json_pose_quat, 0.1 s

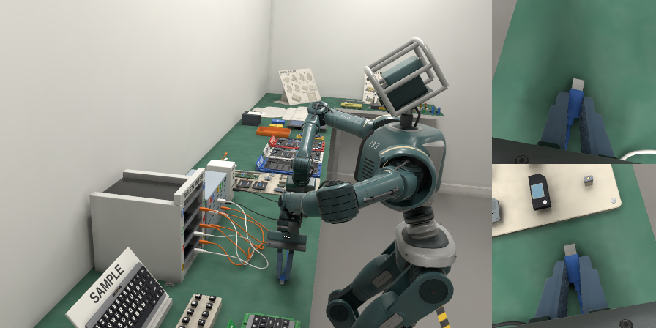R 351 -231 835, 0 -51 -86, -100 0 0, 14. L 350 341 835, 0 50 -87, 100 0 0, 14. Base. Camera 253 1491 1544, 18 -93 -31, -98 -20 4
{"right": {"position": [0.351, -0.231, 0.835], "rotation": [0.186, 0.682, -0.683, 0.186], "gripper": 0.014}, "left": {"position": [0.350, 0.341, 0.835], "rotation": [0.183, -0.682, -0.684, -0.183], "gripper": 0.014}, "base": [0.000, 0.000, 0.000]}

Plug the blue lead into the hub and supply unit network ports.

{"right": {"position": [0.351, -0.231, 0.838], "rotation": [0.187, 0.691, -0.673, 0.185], "gripper": 0.000}, "left": {"position": [0.351, 0.341, 0.842], "rotation": [0.182, -0.685, -0.681, -0.184], "gripper": 0.000}}
